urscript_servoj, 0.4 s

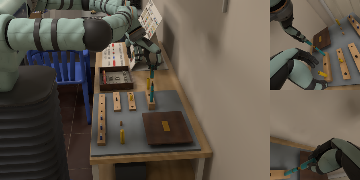R joints 91 32 -78 89 98 -122 154, 551 -62 189, 3 -1 -100, 79 -62 3, 5, tips 12 30 105, 21 47 106, 5 48 105. L joints 69 52 -59 104 96 -67 22, 494 72 170, 1 0 -100, -49 87 0, 42, tips 13 -12 104, 20 -67 106, 5 -67 105. Torso joints 286. Base. Camera 392 -1082 661, 8 87 -48, 100 -9 0
servoj([1.5922, 0.5607, -1.3683, 1.5466, 1.7018, -2.1350, 2.6902]) # right
rq_move(240) # right
set_thumb([0.012, 0.030, 0.105]) # right
set_index([0.021, 0.047, 0.106]) # right
set_middle([0.005, 0.048, 0.105]) # right
servoj([1.1999, 0.9069, -1.0265, 1.8183, 1.6783, -1.1682, 0.3812]) # left
rq_move(121) # left
set_thumb([0.013, -0.012, 0.104]) # left
set_index([0.020, -0.067, 0.106]) # left
set_middle([0.005, -0.067, 0.105]) # left
set_torso([0.286])
set_base([0.000, 0.000, 0.0000])

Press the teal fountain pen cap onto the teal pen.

servoj([1.5931, 0.5488, -1.3767, 1.5348, 1.6958, -2.1374, 2.7042]) # right
rq_move(255) # right
set_thumb([0.013, 0.042, 0.101]) # right
set_index([0.019, 0.038, 0.102]) # right
set_middle([0.005, 0.043, 0.102]) # right
servoj([1.1990, 0.9073, -1.0260, 1.8188, 1.6785, -1.1673, 0.3806]) # left
rq_move(116) # left
set_thumb([0.013, -0.011, 0.104]) # left
set_base([0.000, 0.000, 0.0001])
